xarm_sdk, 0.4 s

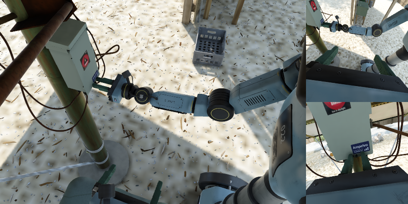R 737 -194 1069, 100 -1 -1, -1 -100 2, 25. L 415 184 1264, -1 -86 -50, -100 2 -2, 110. Camera 319 339 1840, 18 -54 -82, -95 -31 0
right.set_servo_cartesian([737.2, -193.6, 1069.4, 115.3, -88.8, 64.1])
right.set_gripper_position(190)
left.set_servo_cartesian([415.4, 184.4, 1263.5, -177.5, -59.7, -93.4])
left.set_gripper_position(850)

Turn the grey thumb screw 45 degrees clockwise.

right.set_servo_cartesian([737.1, -193.1, 1069.1, 117.2, -89.5, 62.2])
right.set_gripper_position(0)
left.set_servo_cartesian([415.4, 184.1, 1263.6, -177.5, -59.7, -93.4])
